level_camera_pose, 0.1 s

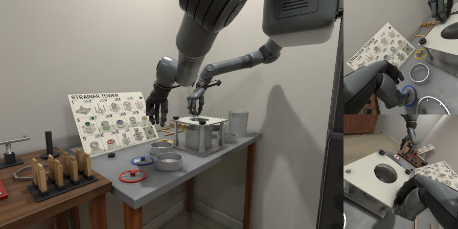R 137 152 1069, 3 100 1, -75 3 -66, 22, tips 17 29 123, 25 67 125, 6 67 125, -13 41 60. L -51 146 766, 0 100 -3, 53 -2 -85, 38, tips 17 -19 124, 26 -74 124, 6 -74 124, -13 -40 66. Base. Camera 312, 0 15 99, 100 0 0
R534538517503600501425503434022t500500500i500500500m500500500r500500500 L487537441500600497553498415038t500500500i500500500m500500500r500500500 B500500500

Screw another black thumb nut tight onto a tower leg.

R534538518503600501404503472007t501516496i499491498m500490497r500501497 L487537442500600497553498415038
